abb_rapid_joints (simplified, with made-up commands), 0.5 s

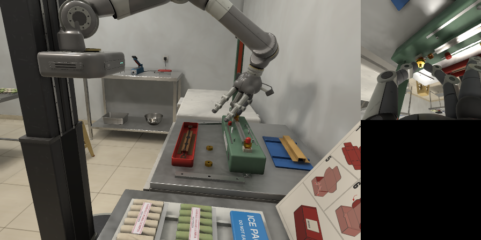R joints -29 63 -34 76 24 82 88, 648 151 105, -24 20 -95, -65 -76 0, 13, tips 0 -19 176, 30 119 162, 0 17 178, -30 124 156. Torso joints 945. Base. Camera 499 -794 366, -9 94 -32, 99 11 3
MoveAbsJ [-28.8,63.5,-34.2,75.9,24.2,81.7,88.2], v10, fine, tool0;
g_MoveTo 13.4;
Set_thumb [0.0,-19.5,175.9];
Set_index [30.3,118.8,162.1];
Set_middle [0.0,17.2,178.1];
Set_ring [-30.3,124.5,156.5];
Set_torso [944.6];
Set_base [0.0,0.0,0.0];

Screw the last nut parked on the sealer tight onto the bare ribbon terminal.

MoveAbsJ [-39.7,59.6,-45.3,97.3,58.1,65.8,130.3], v200, fine, tool0;
g_MoveTo 13.2;
Set_thumb [0.0,-19.7,175.6];
Set_index [30.3,124.3,156.5];
Set_middle [0.0,17.1,178.2];
Set_torso [942.9];
